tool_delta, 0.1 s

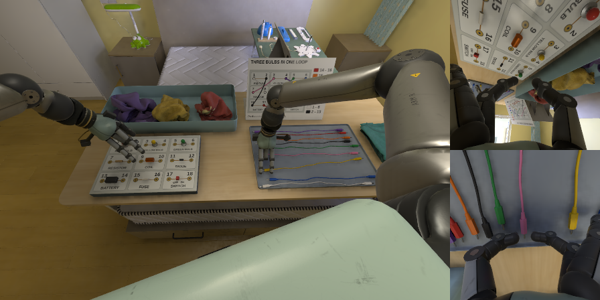R 170 664 458, 0 100 -1, 4 -1 -100, 18, tips 0 -18 129, 23 102 129, 0 17 131, -23 102 129. L -348 509 424, 43 86 26, -51 0 86, 23, tips 0 21 145, 23 -101 130, 0 -19 147, -23 -101 131. Base. Head -19 54. Camera 685, 0 81 58, 100 0 0

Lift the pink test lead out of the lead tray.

R501500512501500501501t500500500i500500501m500500500r500500501 L500500500500500500501t500500500i500498498m500500500r500498498 B500500500 E500500
